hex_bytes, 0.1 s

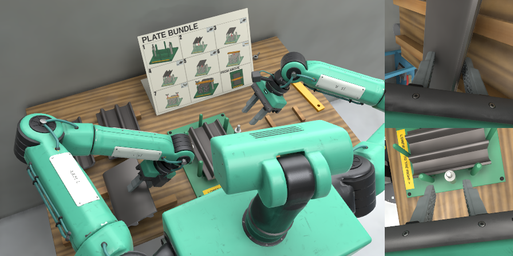R 209 921 670, -47 86 -20, -38 0 92, 41. L -141 1028 463, -64 73 -25, 68 68 28, 41. Base. Camera 1100, 2 83 56, 100 -3 0

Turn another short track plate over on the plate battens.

8087FF802800800800A0680484082C87A7F07F6FFF801802803
